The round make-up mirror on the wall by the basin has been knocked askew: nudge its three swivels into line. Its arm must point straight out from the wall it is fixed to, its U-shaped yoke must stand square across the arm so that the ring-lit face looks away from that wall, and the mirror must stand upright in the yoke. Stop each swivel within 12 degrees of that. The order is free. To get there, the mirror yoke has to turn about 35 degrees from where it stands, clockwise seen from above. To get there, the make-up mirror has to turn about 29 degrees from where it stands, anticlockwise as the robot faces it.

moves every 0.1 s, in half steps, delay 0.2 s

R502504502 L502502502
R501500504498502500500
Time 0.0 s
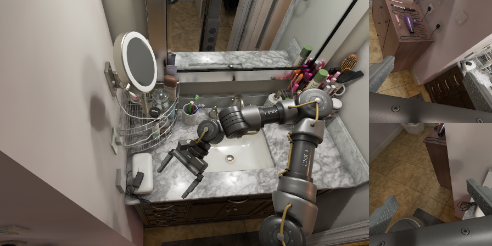C556 R497679310443556440430505571110e602630354 L506629117432549554544469584110e593634046

R498494510498506500500
R497486516496510499500
R498478520494514499500
R497470526490520498500
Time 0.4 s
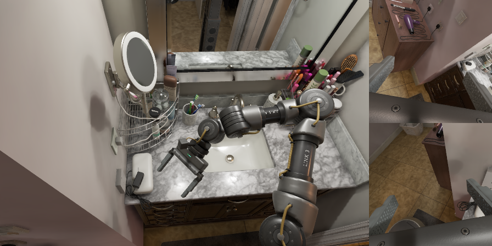C556 R497677311441556441433507574110e603629354 L506629117432549554544469584110e594634046

R496464532488524498500
R495456536486528497500
R494450542486534497500
R494446546484536497500
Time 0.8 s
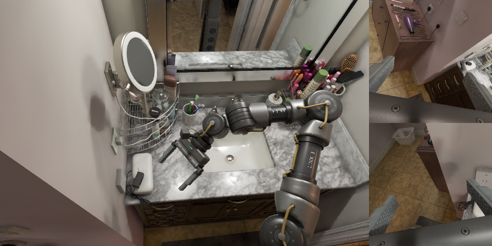C556 R497671316434553446444513582110e607629352 L506629117432549554544469584110e593634046

R493444548484536497500
R495446548484536497500
R495446548485536495500
R495446548485536495500
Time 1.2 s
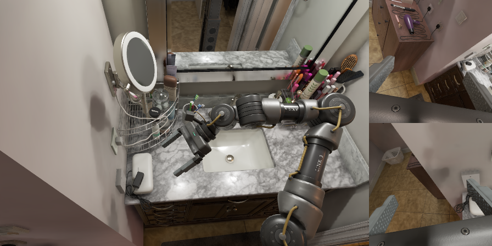C556 R495659325423549459466523591110e613627349 L506629117432549554544469584110e593634046

R495446548482536497500
R495446548484538497500
R495446550484536497500
R495446548484536497500
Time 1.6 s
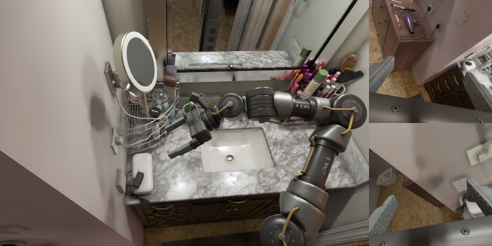C556 R494647334416548474491535593110e617623345 L506629117432549554544469584110e594634046

R497446548484536497500e496476491
R497446548484536497500e491476494
R497446550484536497500e485470493
R497448550485536495500e479466494
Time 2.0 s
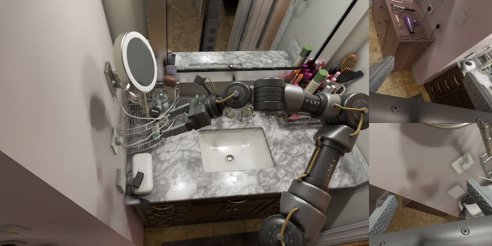C556 R494635343413548491515545588110e617617342 L506629117432549554544469584110e593634046

R497448548485536495500e474466495
R498452546484534497500e472466497
R498456542486532497500e475460491
R500464535490526498500
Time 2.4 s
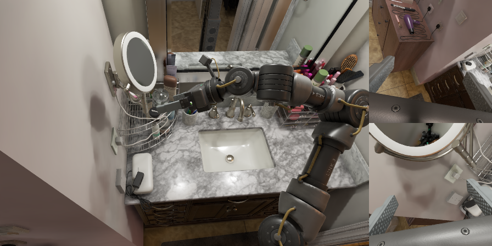C556 R493624353414551507538553576110e613612342 L506629117432549554544469584110e594634046

R501470529492522499500e480462486
R502478523494518499500e481474492
R501486518494512499500e482484497
R499494514496508499500e486488497
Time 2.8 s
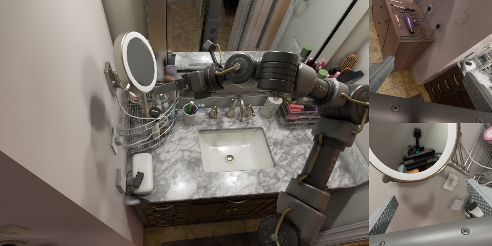C556 R493615360417553519552558563110e608605341 L506629117432549554544469584110e593634046

R500500510
hold
hold
hold
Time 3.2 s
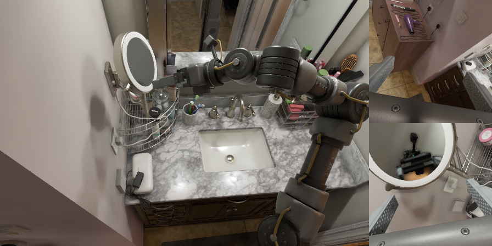C556 R493614361418554521554559560110e607604341 L506629117432550554544469584110e594634046

hold
hold
R501506504
hold
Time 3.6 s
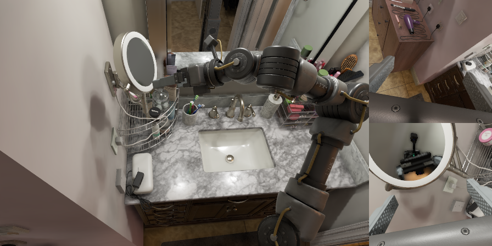C556 R493614361418554521554559560110e607605341 L506629117432549554544469584110e594634046

hold
R501506504
hold
R502504502
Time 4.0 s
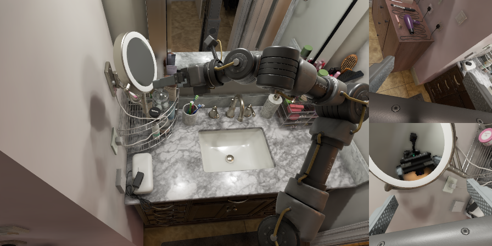C556 R493615361418554521554559560110e607605341 L506629117432549554544469584110e594634046

R500502502
R493504505
R484506507
R469510513
R457512514
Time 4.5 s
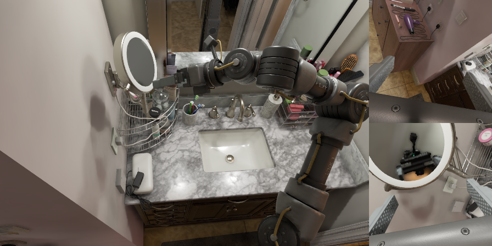C556 R493615361418554521554559560110e606605341 L506629117432549554544469584110e594634046

R448516515
R448516515
R451516513
R457514511
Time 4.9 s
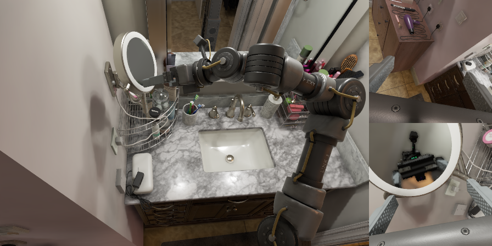C556 R485616363418554521554559560110e600603343 L506629117432549554544469584110e594634046

R464514510500500500500
R466514508
R470514509
R474514507
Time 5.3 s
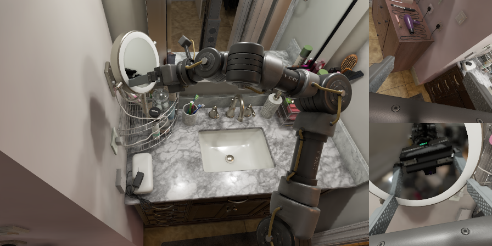C556 R476618365418554521554559560110e592603345 L506629117432549554544469584110e594634046

R482510507
R491508502
R500508498
R510512492
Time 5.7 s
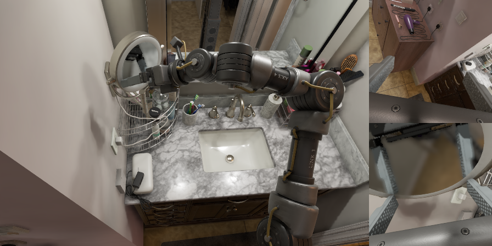C556 R470620366418554521554559560110e587602346 L506629117432550554544469584110e594634046

R516524489
R518540489
R515562495
R510582502
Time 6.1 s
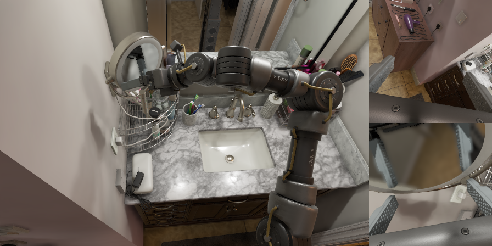C556 R472622364418554521554559560110e588604347 L506629117432549554544469584110e594634046

R504598513
R500608520
R497608530
R497598538
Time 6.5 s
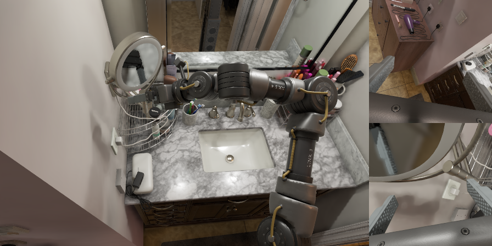C556 R474637364418554521554559560110e591613352 L506629117432549554544469584110e594634046

R500582547
R505564552
R513542553
R521524553
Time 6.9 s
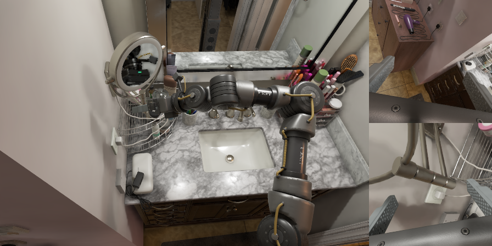C556 R473658372418554521554559560110e592626356 L506629117432550554544469584110e594634046

R531510552
R537504554
R541504562
R540504572
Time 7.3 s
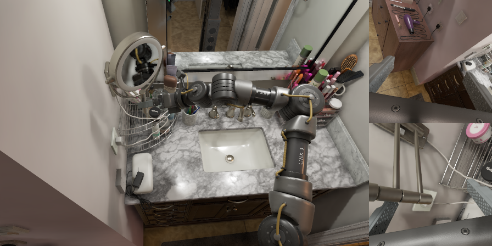C556 R476662381418554521554559560110e595627356 L506629117432549554544469584110e594634046

R534506579
R528506582
R519506575
R510506565
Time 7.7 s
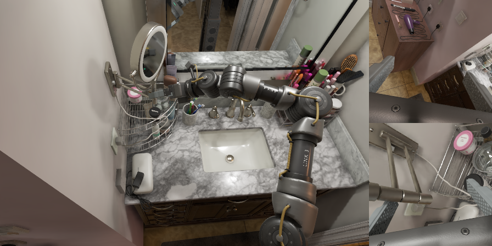C556 R484662393418553521553559561110e599627355 L506629116432549554544469584110e594634046

R505504552
R503504541
R501502527
R501502516
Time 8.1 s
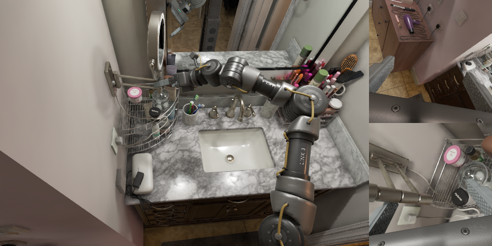C556 R487662407418554521554559560110e597628356 L506629117432549554544469584110e594634046

hold
hold
hold
R504502499
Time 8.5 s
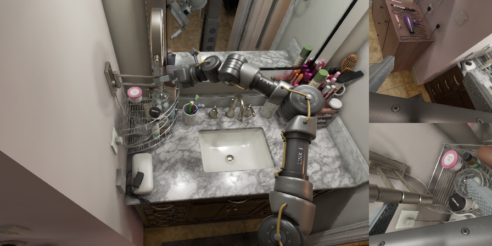C556 R487662410418554521554559560110e595628356 L506629117432549554544469584110e594634046

R509498496
R518492489
R528484483
R538476479
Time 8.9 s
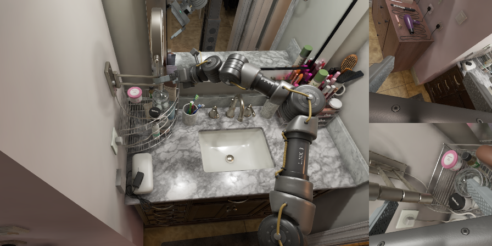C556 R488661410418554521554559560110e596628356 L506629117432550554544469584110e594634046

R547468476
R551468479
R548472482
R539478487
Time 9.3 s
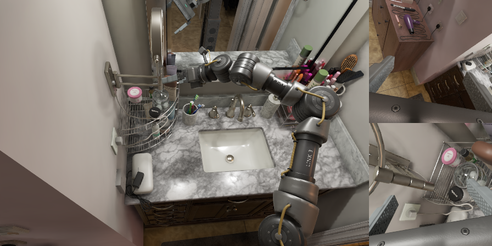C556 R496656405418553522554559560110e603625353 L506629117432550554544469584110e594634046

R530484491
R519492497
R512496500
hold
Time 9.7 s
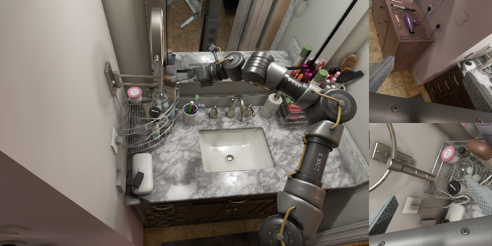C556 R504651402418553521554559560110e610622348 L506629117432549554544469584110e594634046

R502502500
hold
hold
hold
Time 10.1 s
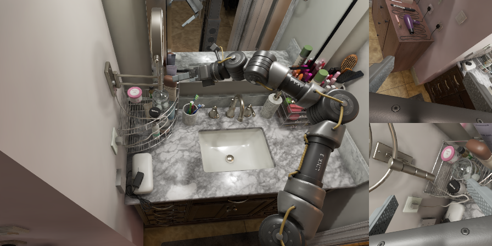C556 R505650402418554521554559560110e612621347 L506629117432549554544469584110e594634046

hold
hold
hold
hold
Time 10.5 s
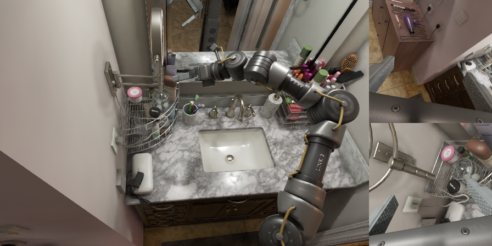C556 R505650402418554521554559560110e612621347 L506629117432549554544469584110e594634046

hold
hold
hold
hold
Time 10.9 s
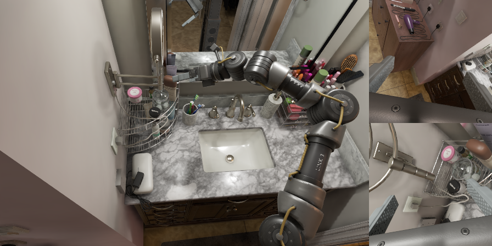C556 R505650402418554521554559560110e612621347 L506629117432549554544469584110e594634046

done
